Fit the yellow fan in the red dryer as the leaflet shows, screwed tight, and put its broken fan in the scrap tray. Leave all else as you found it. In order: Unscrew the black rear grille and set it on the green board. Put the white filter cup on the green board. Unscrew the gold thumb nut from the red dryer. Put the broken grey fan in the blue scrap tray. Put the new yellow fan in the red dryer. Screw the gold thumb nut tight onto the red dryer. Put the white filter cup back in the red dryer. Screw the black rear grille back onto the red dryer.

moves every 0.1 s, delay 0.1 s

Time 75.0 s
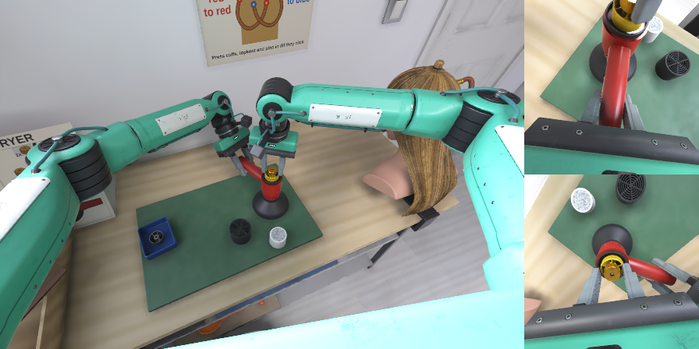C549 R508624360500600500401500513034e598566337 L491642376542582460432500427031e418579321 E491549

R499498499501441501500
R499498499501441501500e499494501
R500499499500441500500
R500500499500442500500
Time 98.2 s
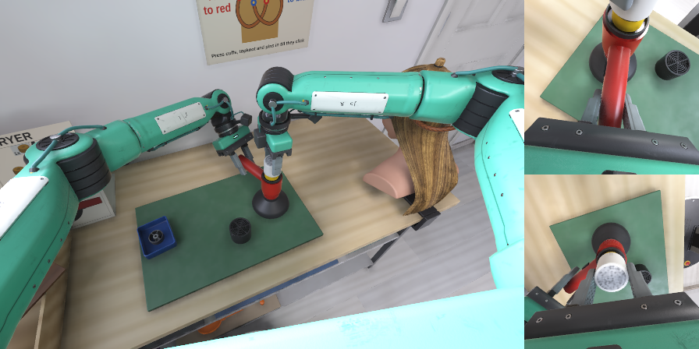C549 R508619360500600500531500405047e598557337 L491641376542582460431500427031e417578321 E491549

R499504499
R499504499
R500504499
R500504499
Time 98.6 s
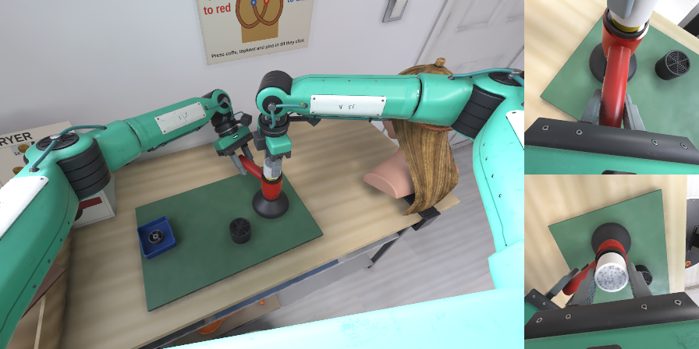C549 R508621360500600500531500405047e597558337 L491641376542582460431500427031e417578321 E491549

R500504499
R499503499
R499503499
R499504498
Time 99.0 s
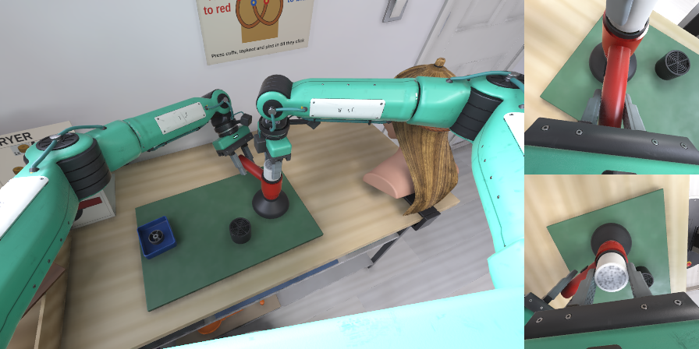C549 R508623360500600500531500405047e597559337 L491641376542582460431500427031e417578321 E491549

R500504498
R500504499
hold
hold
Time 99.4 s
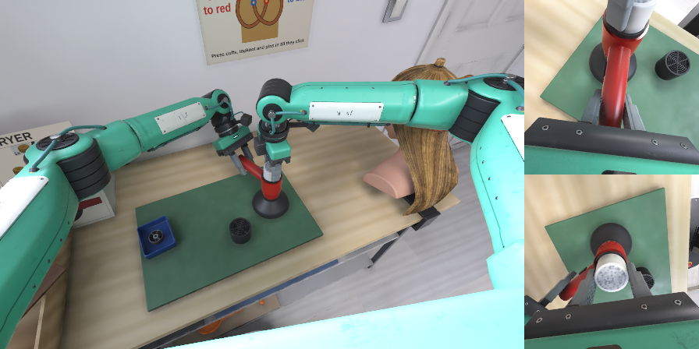C549 R508625360500600500531500405047e597560338 L491641376542582460431500427031e417578321 E491549

R500499499
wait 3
R499499499500500500518
R499500499
R500501499
hold
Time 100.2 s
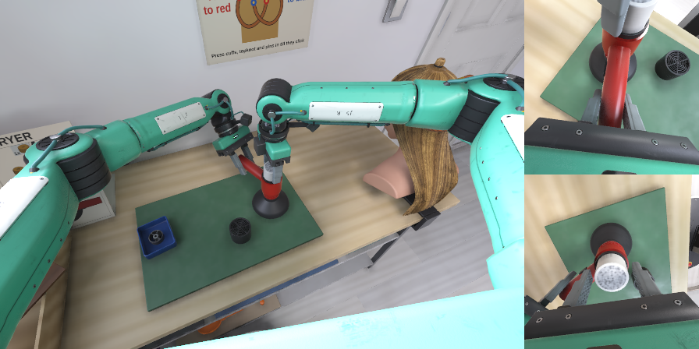C549 R508625360500600500531500405065e597560337 L491641376542582460431500427031e417578321 E491549

hold
hold
R499494499
R499483499
